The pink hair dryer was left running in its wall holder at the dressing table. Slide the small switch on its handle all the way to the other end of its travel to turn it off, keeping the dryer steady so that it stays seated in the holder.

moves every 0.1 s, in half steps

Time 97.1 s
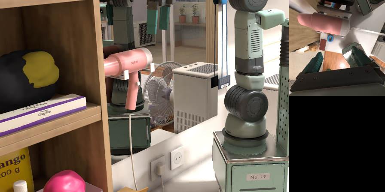C517 R510546578489599503539501592094e586523600

hold
R499512498504504505500
R499528492513510514500
R500544485519516522500
R503552481522516525460
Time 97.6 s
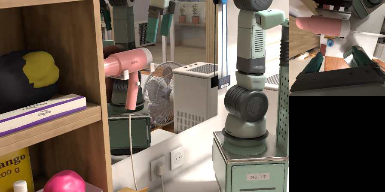C517 R510551577482598512545498589094e590523601

R507560475523516527460
R509560472524514529460
R508560474524512529460
R508558479522510530473
R503556488520512531500
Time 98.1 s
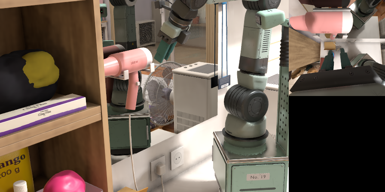C517 R511566571461586534556493582024e597524602

R499552494521512532500
R493546505518512531500
R491542515518512531500
R487534521515512528500
R487524521510510524500
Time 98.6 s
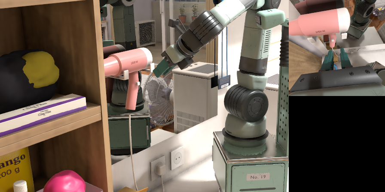C517 R509579573444564553567498574025e597524600

R489514516507508516500
R493506510
R498502505
R501500502500500500500
hold
R500500500
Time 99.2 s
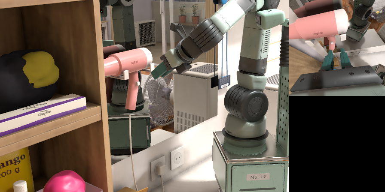C517 R508580575442559556569500572025e597524600

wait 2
R471520508
R444540518500502500500
R435550526
R444544527
R462532523
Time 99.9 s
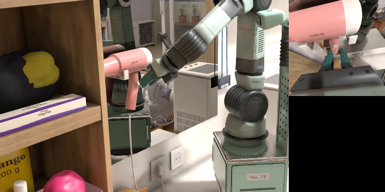C517 R497588579443559557570500572025e588523597

R475522518
R487512510
hold
hold
hold
R500500500500500500476
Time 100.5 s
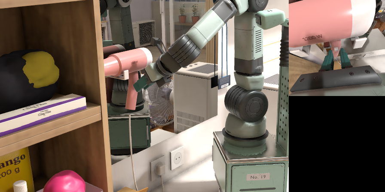C517 R494592582442559556570500572025e585523596

hold
hold
hold
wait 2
R500504500
R500510500
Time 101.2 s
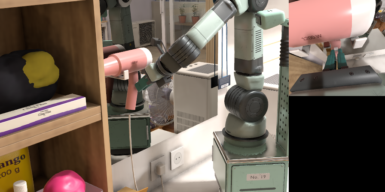C517 R494592582442559556570500572011e585523596

R500518500
R500524500
R500522500
R500520500500500500500
R500514500
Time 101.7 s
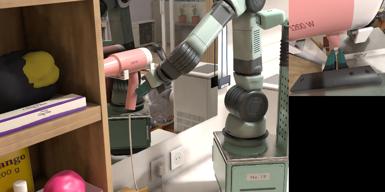C517 R494597582442559556570500572011e583524595

hold
hold
R500500500500500500500
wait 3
R500500500500500500513
hold
hold
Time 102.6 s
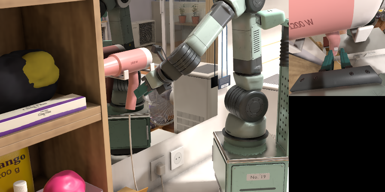C517 R494597582442559557570500572024e582524595

hold
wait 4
R503498497500500500523
R512490488
R524478476500500500540
R540460461500500500540
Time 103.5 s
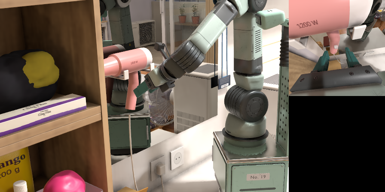C517 R497594579442559557570500572059e584524595

R550450450499500498540e523500512
R549450452500500500527
R540462461500500500500
R522478480
R509488490
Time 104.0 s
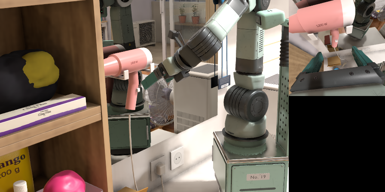C517 R506584570442559556570500572094e588523597

hold
hold
hold
hold
hold
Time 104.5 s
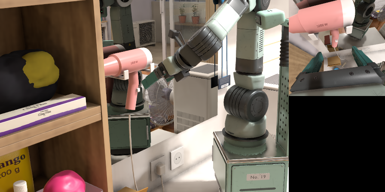C517 R506584569442559556570500572094e588523597

hold
hold
hold
hold
hold
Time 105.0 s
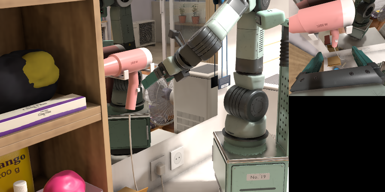C517 R506584569442559556570500572094e588523597

done
